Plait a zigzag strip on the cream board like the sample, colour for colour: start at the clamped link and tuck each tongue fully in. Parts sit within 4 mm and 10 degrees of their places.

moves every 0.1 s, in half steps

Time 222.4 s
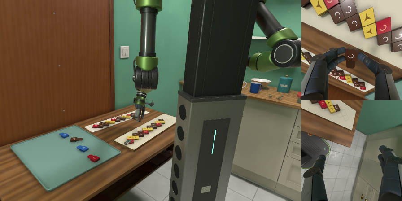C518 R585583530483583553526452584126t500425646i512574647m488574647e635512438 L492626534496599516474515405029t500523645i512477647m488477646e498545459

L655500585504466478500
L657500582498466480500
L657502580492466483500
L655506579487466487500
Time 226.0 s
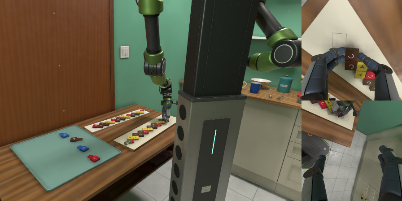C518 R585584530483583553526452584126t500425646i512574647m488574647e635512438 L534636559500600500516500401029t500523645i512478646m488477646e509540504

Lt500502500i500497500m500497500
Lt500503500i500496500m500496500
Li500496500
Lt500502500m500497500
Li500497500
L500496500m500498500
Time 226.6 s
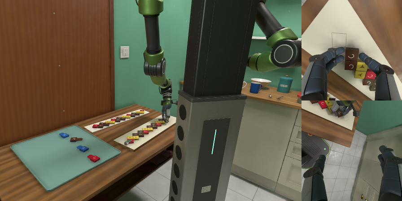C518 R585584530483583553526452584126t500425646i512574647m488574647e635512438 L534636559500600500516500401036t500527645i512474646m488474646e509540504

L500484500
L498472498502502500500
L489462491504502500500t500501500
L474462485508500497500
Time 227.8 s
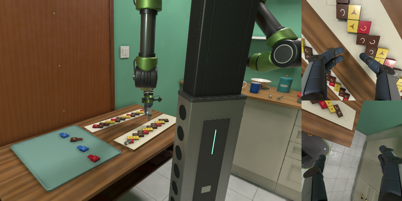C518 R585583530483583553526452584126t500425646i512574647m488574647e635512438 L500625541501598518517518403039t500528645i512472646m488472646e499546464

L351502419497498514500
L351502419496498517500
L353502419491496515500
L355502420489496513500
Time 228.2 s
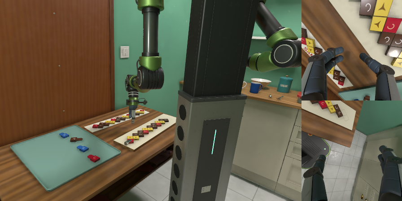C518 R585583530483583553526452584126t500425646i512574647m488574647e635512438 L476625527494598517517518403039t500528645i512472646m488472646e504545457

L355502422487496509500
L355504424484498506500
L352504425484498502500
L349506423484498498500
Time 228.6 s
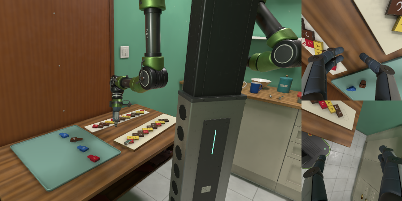C518 R585583530483583553526452584126t500425646i512574647m488574647e635512438 L455626516491599511518512402039t500528645i512472646m488472646e506545462

L347506421483498494500
L347506421485498489500
L345506419489498489500
L347506419491498491500
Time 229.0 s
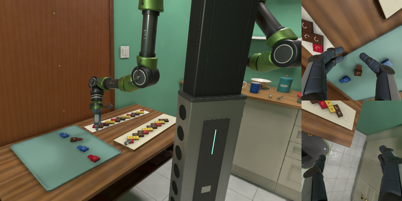C518 R585583530483583553526452584126t500425646i512574647m488574647e635512438 L428627501497600503520503402039t500528645i512472646m488472646e496546473

L360506426493500495500
L377508436496500496500
L407510451
L434510467
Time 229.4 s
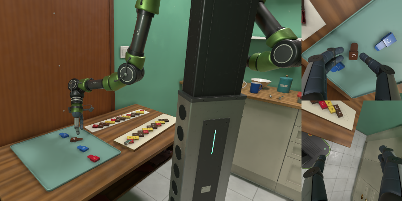C518 R584583530483583553526452584126t500425646i512574647m488574647e635512438 L407628490501600500520500402039t500528645i512472646m488472646e479544478

L464508480
hold
hold
hold
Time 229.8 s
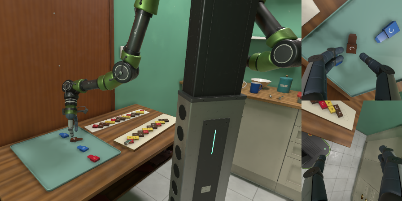C518 R585583530483583553526452584126t500425646i512574647m488574647e635512438 L402630487500600500520500402039t500528645i512472646m488472646e475543479

hold
L500518502
L500538502
L502550502
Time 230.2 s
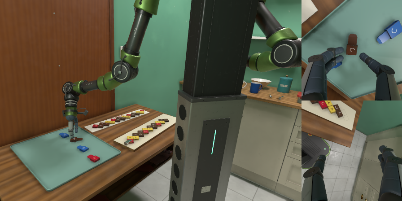C518 R585583530483583553526452584126t500425646i512574647m488574647e635512438 L402633488500600500520500402039t500528645i512472646m488472646e473542480

L502548502
L502536500t500497500i500502500m500502500
L500522500t500499500
L500510500t500497500
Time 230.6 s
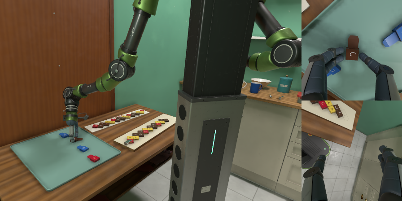C518 R584583530483583553526452584126t500425646i512574647m488574647e635512438 L402639488500600500520500402036t500527645i512474646m488473646e470541481

L502504500t500501500
hold
Lt500497500i500503500m500503500
Lt500496500i500504500m500504500
L502500500
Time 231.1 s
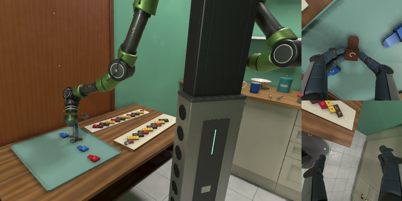C518 R585583530483583553526452584126t500425646i512574647m488574647e635512438 L402639488500600500520500402032t500525645i512476646m488476646e469541481

Lt500497500i500504500m500504500
Li500501500m500501500
Lt500495498i500502499m500502499
Li500502499
Lt500494498i500504499m500504499
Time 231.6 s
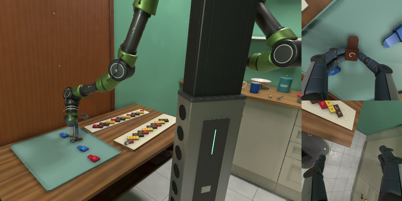C518 R585583530483583553526452584126t500425646i512574647m488574647e635512438 L402640488500600500520500402029t500523645i512477646m488477646e469541481

Lt500495499
hold
hold
L502486500
L502470502
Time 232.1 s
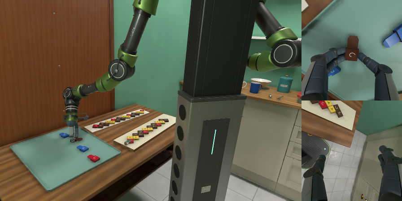C518 R585583530483583553526452584126t500425646i512574647m488574647e635512438 L402639488500600500520500402029t500523645i512477646m488477646e470541481

L511454507500504502500
L528448519500510500500
L563448542500522500500
L597452566500534500500
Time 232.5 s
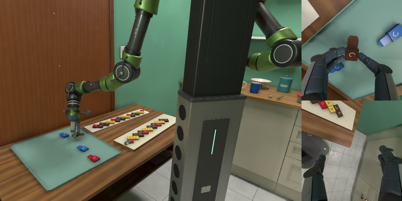C518 R584583530483583553526452584126t500425646i512574647m488574647e635512438 L406632491500600500515500401029t500523645i512477646m488477646e478544479

L623464584500542500500
L636476593500546500500
L638490594500548500500
L636496593502548500500
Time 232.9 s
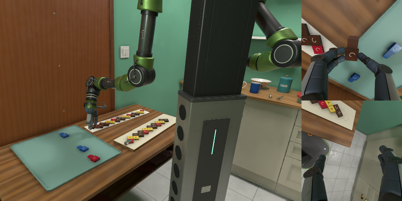C518 R585583530483583553526452584126t500425646i512574647m488574647e635512438 L426627505499600499491499400029t500523645i512477646m488477646e495546474

L630500591502548500500
L628500589502546498500
L625502586502546498500
L623502586502544498500
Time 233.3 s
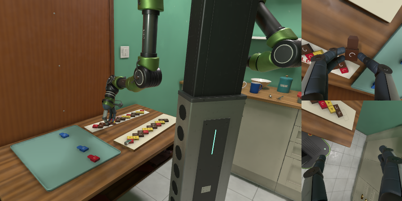C518 R585583530483583553526452584126t500425646i512574647m488574647e635512438 L447627520499600500465499406029t500523645i512477646m488477646e500546468

L623502586502544498500
L624500588500544498500
L628502589500546498500
L632500593502548498500
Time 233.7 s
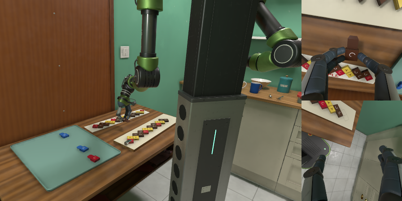C518 R585583530483583553526452584126t500425646i512574647m488574647e635512438 L467627534499600499443499418029t500523645i512477646m488477646e499546469

L637502597502548498500
L641500598502550498500
L643500600500550498500
L643500600500550498500
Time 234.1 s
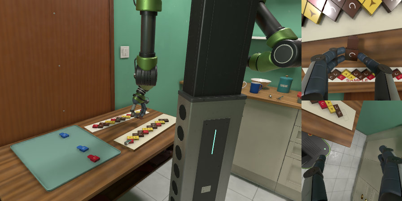C518 R585583530483583553526452584126t500425646i512574647m488574647e635512438 L490627549499600500422499437029t500523645i512477646m488477646e499546478

L643500600500550498500
L641502598502550498500
L641506598502550498500
L634514593502548498500
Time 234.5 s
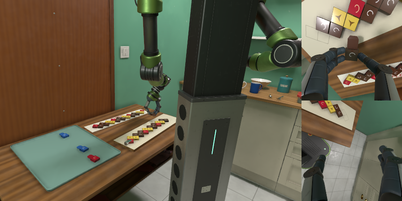C518 R585584530483583553526452584126t500425646i512574647m488574647e635512438 L513627566499600500408499461029t500523645i512477646m488477646e506543495

L614518577500540498500
L586522557500532498500
L554520537500520498500
L530518519502512498500
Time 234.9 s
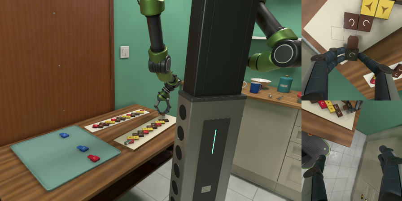C518 R585584530483583553526452584126t500425646i512574647m488574647e635512438 L529631577499600500402499481029t500523645i512477646m488477646e516536510

L513512507
hold
hold
L498500500500500500500
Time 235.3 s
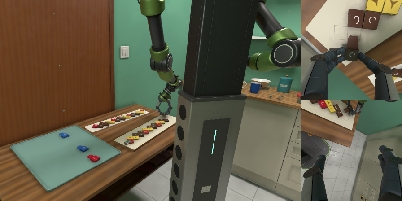C518 R585584530483583553526452584126t500425646i512574647m488574647e635512438 L531632578500600500401500483029t500523645i512477646m488477646e517535512

hold
hold
hold
L499510492500502500500
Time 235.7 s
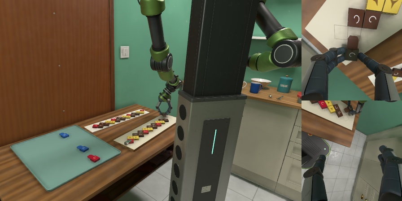C518 R585584530483583553526452584126t500425646i512574647m488574647e635512438 L531633579500600500401500483029t500523645i512477646m488477646e517534513

L501520488
L502524484
L502518484
L502510480
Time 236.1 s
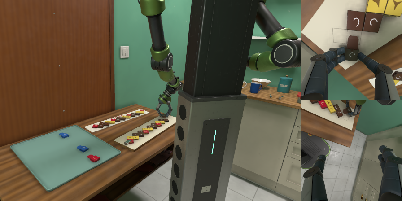C518 R585584530483583553526452584126t500425646i512574647m488574647e635512438 L531636577500600500401500484029t500523645i512477646m488477646e518534513

L502504476
L503502470
L504500465
L504500463
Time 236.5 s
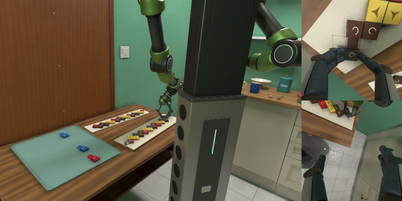C518 R585584530483583553526452584126t500425646i512574647m488574647e635512438 L532636573500600500401500484029t500523645i512477646m488477646e517536509

L504498465
L503498474
L502498480
Lt500496500i500505499m500505499
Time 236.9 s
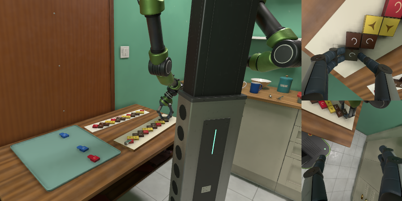C518 R585584530483583553526452584126t500425646i512574647m488574647e635512438 L532636568500600500401500484029t500523645i512477646m488477646e515539503

hold
L500500498
hold
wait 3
L498500498
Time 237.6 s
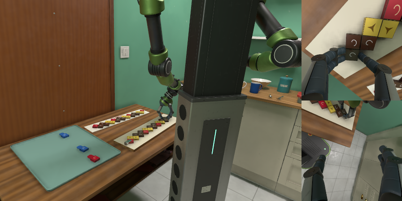C518 R585584530483583553526452584126t500425646i512574647m488574647e635512438 L533636567500600500401500484028t500523646i512478646m488478646e515539503

hold
L498500496
hold
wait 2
Lt500496498i500503499m500503499
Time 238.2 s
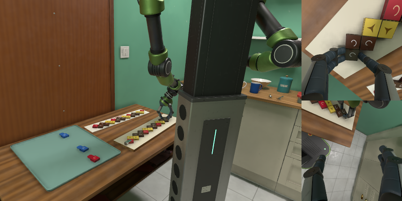C518 R585584530483583553526452584126t500425646i512574647m488574647e635512438 L532636567500600500401500484028t500523646i512478646m488478646e515539502

Lt500499500i500501500m500501500
Lt500501500i500499500m500499500
Lt500502500i500498500m500498500
Lt500504500i500497500m500497500
Lt500504500i500496500m500496500
Lt500504500i500497500m500497500
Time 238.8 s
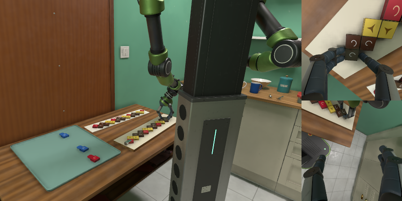C518 R585584530483583553526452584126t500425646i512574647m488574647e635512438 L532636567500600500401500484037t500527646i512474647m488474646e515539502

Lt500503500m500499500
L498498500t500503500
L498486500t500501500
L494472501
L472462503500498500500m500499500
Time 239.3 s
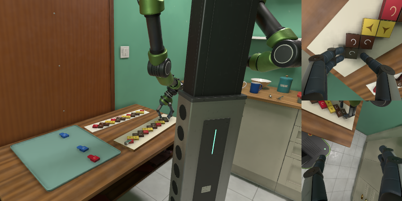C518 R585584530483583553526452584126t500425646i512574647m488574647e635512438 L532634567500600500401500484039t500529646i512473646m488473646e514540502

L440460506500494500500
L394466507500490500500t500499500
L360472504500486500500
L337480495500484500500
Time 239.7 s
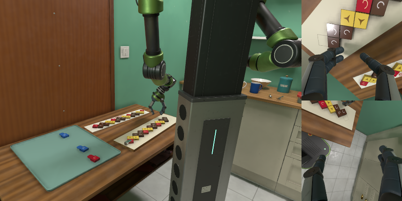C518 R585584530483583553526452584126t500425646i512574647m488574647e635512438 L515628568500600500402500478039t500529646i512473646m488473646e508542496

L328486486500482500500
L328492471500482500500
L329496459500482502500
L333498445500482502500
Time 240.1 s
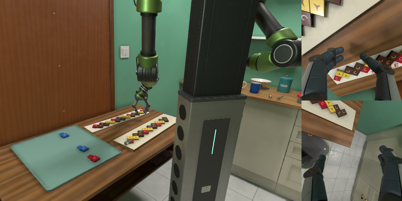C518 R585584530483583553526452584126t500425646i512574647m488574647e635512438 L487627564501600500405501468039t500529646i512473646m488473646e500545489

L338500434500482502500
L345500421500480502500
L350500409500480502500
L359500396500480502500
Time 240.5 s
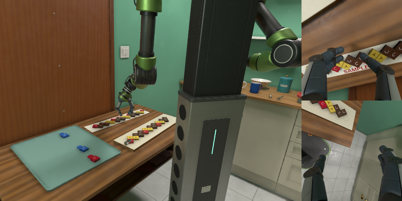C518 R585583530483583553526452584126t500425646i512574647m488574647e635512438 L461627551501600500409501458039t500529646i512473646m488473646e497546480

L368500385500480502500
L379500376500480504500
L390500367500480504500
L403500357500480502500
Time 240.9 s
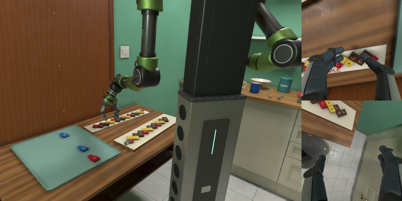C518 R585583530483583553526452584126t500425646i512574647m488574647e635512438 L441627531501600500415501448039t500529646i512473646m488473646e499546470

L416500348500478502500
L431500342498478502500
L445502339498478502500
L461502337498478502500
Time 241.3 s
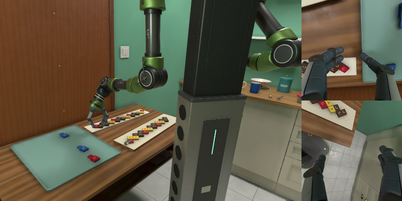C518 R585583530483583553526452584126t500425646i512574647m488574647e635512438 L430627505501600501422501438039t500529646i512473646m488473646e506546464

L475502338498478502500
L492500342498478502500
L506500347498480502500
L519500353498480502500
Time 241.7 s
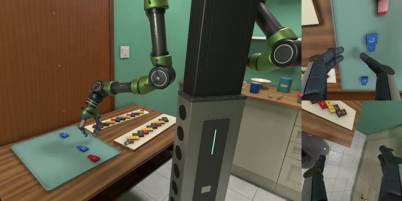C518 R585583530483583553526452584126t500425646i512574647m488574647e635512438 L428627479500600501430501429039t500529646i512473646m488473646e517544464

L530502358498480502500
L543504367498480500500
L549506374498480500500
L553508392498482500500
